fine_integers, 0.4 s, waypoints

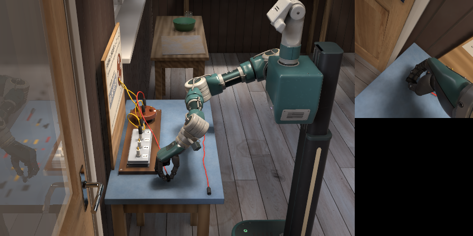R 513 229 34, 2 7 -100, 99 14 3, 10, tips 15 32 124, 24 56 125, 6 57 125, -10 40 61, -21 40 55. Base. Camera 488 1500 1001, -1 -87 -49, -100 1 0
51339,22886,3352,-20374,-23475,-1114,951,1476,3225,12445,2430,5628,12525,638,5723,12526,-956,4017,6054,-2098,3962,5473,0,0,0

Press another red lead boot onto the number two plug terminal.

51767,21905,10070,-21537,-25669,2887,0,1656,4806,11946,2277,4982,12286,562,5004,12209,-957,4070,5792,-2093,4021,5295,3,0,3
